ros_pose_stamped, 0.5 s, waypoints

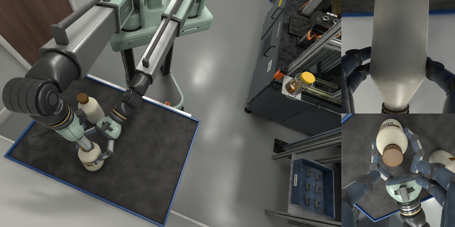R 622 -486 1181, 0 0 -100, -96 -28 0, 50, tips 0 -34 145, 12 33 146, -12 33 146. L 643 -513 1070, 47 -83 -30, 87 49 0, 61, tips 0 40 145, 12 -40 146, -12 -37 147. Camera 840 -351 1705, -34 24 -91, 40 91 10
right_pose: {position: {x: 0.6221, y: -0.4863, z: 1.1812}, orientation: {x: 0.799, y: -0.601, z: 0.000, w: 0.002}}
right_gripper: {position: 0.0503}
right_thumb: {thumb_x: 0.0000, thumb_y: -0.0342, thumb_z: 0.1454}
right_index: {index_x: 0.0115, index_y: 0.0331, index_z: 0.1461}
right_middle: {middle_x: -0.0115, middle_y: 0.0332, middle_z: 0.1464}
left_pose: {position: {x: 0.6433, y: -0.5127, z: 1.0696}, orientation: {x: 0.405, y: 0.697, z: -0.299, w: 0.511}}
left_gripper: {position: 0.0613}
left_thumb: {thumb_x: 0.0000, thumb_y: 0.0398, thumb_z: 0.1449}
left_index: {index_x: 0.0115, index_y: -0.0400, index_z: 0.1461}
left_middle: {middle_x: -0.0115, middle_y: -0.0372, middle_z: 0.1468}

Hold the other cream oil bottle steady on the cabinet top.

right_pose: {position: {x: 0.6222, y: -0.4865, z: 1.1811}, orientation: {x: 0.799, y: -0.601, z: 0.000, w: 0.002}}
right_gripper: {position: 0.0505}
right_index: {index_x: 0.0115, index_y: 0.0334, index_z: 0.1460}
left_pose: {position: {x: 0.6307, y: -0.4963, z: 1.0818}, orientation: {x: 0.404, y: 0.694, z: -0.300, w: 0.515}}
left_gripper: {position: 0.0462}
left_thumb: {thumb_x: 0.0000, thumb_y: 0.0099, thumb_z: 0.1373}
left_index: {index_x: 0.0115, index_y: -0.0134, index_z: 0.1413}
left_middle: {middle_x: -0.0115, middle_y: -0.0167, middle_z: 0.1423}
